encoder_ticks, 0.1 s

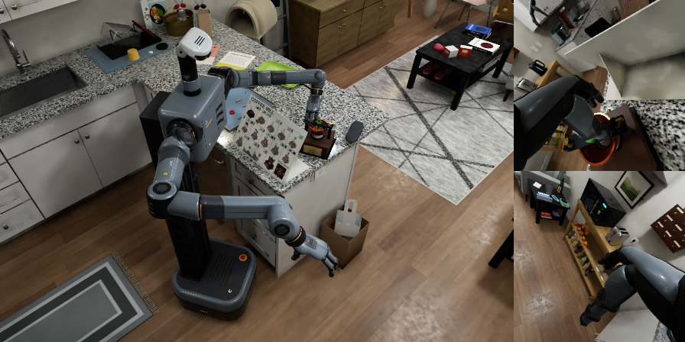R joints 52 93 -53 98 86 -51 20, 627 -445 399, 0 0 -100, 100 7 0, 96, tips 16 -13 122, 29 106 123, 6 107 124, -18 107 121. L joints 3 58 9 80 94 -99 -93, 423 510 190, 0 0 -100, -8 100 0, 49, tips 17 -12 124, 26 -78 125, 6 -78 124, -13 -40 66. Torso joints 926. Base. Camera 686 -1133 1494, -23 66 -71, 95 30 -2
2642,3102,1450,3161,3025,1471,2272,96,16,-13,122,29,106,123,6,107,124,-18,107,121,2082,2713,2146,2961,3117,925,990,49,17,-12,124,26,-78,125,6,-78,124,-13,-40,66,926,0,0,2048

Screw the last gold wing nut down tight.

2640,3106,1451,3163,3029,1474,2270,96,17,-12,122,29,107,123,6,107,124,-18,107,121,2056,2705,2155,3014,3119,938,1020,46,17,-16,124,26,-78,125,6,-78,124,-13,-40,67,926,0,0,2048
